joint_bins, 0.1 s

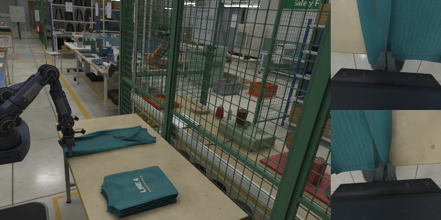R joints -32 59 -29 115 19 16 -5, 394 -123 29, 0 0 -100, 3 -100 0, 6. L joints 19 69 43 113 -87 59 85, 391 72 35, 0 0 -100, 2 -100 0, 2. Torso joints 587. Base. Camera 208 -1621 904, 47 81 -35, 88 -47 8

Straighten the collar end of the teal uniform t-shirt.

128 127 129 131 128 125 128 12 127 128 127 131 126 127 131 1 128 128 128 128
